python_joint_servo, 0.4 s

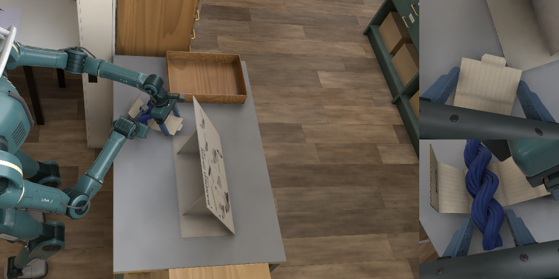R joints 39 0 -49 81 -148 68 -4, 525 110 23, 37 51 -78, 81 -58 1, 53. L joints 57 18 -53 62 -127 66 -5, 652 105 24, 39 -28 -88, -59 -81 0, 89. Torso joints 370. Base. Camera 291 -816 1448, 29 48 -83, 95 -24 19
right.servo_j([0.681, 0.003, -0.847, 1.420, -2.590, 1.192, -0.065])
right.gripper.move(0.053)
left.servo_j([1.002, 0.310, -0.929, 1.074, -2.214, 1.158, -0.080])
left.gripper.move(0.089)
torso.move(0.370)
base.move(0.000, 0.000, 0.000)

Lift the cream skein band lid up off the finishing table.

right.servo_j([0.682, 0.000, -0.853, 1.408, -2.591, 1.199, -0.067])
right.gripper.move(0.043)
left.servo_j([0.884, 0.462, -0.863, 1.351, -2.231, 1.021, -0.019])
left.gripper.move(0.088)
